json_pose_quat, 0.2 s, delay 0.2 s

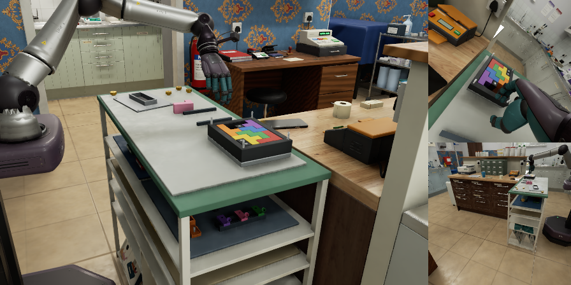R 626 -18 975, 3 -1 -100, 4 -100 1, 37, tips 15 21 124, 24 73 126, 6 72 126, -10 41 65, -22 39 60. Base. Camera 236 -1030 1294, 32 86 -40, 94 -34 2
{"arm": {"position": [0.626, -0.018, 0.975], "rotation": [0.004, 1.000, 0.018, 0.015], "gripper": 0.037, "thumb": [0.015, 0.021, 0.124], "index": [0.024, 0.073, 0.126], "middle": [0.006, 0.072, 0.126], "ring": [-0.010, 0.041, 0.065], "little": [-0.022, 0.039, 0.060]}, "base": [0.000, 0.000, 0.000]}

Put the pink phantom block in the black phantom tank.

{"arm": {"position": [0.590, 0.103, 0.975], "rotation": [0.001, 1.000, -0.001, 0.006], "gripper": 0.036, "middle": [0.006, 0.073, 0.126], "little": [-0.021, 0.039, 0.059]}}
